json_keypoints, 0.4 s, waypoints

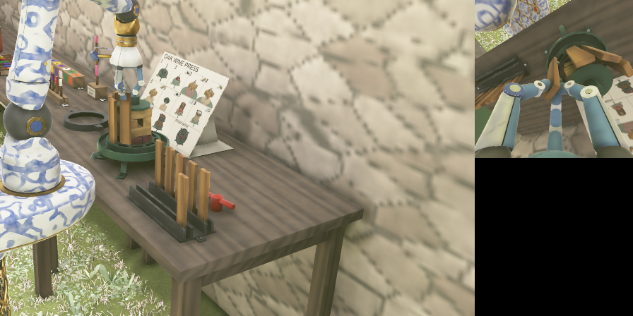R 398 157 254, -1 -1 -100, 82 57 -1, 6, tips 0 -14 145, 5 8 142, -5 8 142. Base. Camera -350 -1331 764, 58 72 -39, 80 -60 8
{"arm": {"points": [399.3, 157.2, 374.5, 387.3, 149.3, 254.7, 408.4, 163.9, 254.3], "thumb": [0.0, -13.9, 144.7], "index": [5.2, 7.7, 142.1], "middle": [-4.9, 7.8, 141.7]}, "base": [0.0, 0.0, 0.000]}

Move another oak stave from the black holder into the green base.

{"arm": {"points": [403.2, 181.1, 370.3, 382.6, 167.8, 250.5, 421.2, 195.6, 250.2], "thumb": [0.0, 15.8, 124.7], "index": [-21.7, -12.4, 115.1], "middle": [21.6, -12.5, 114.9]}, "base": [0.1, 0.1, 0.000]}
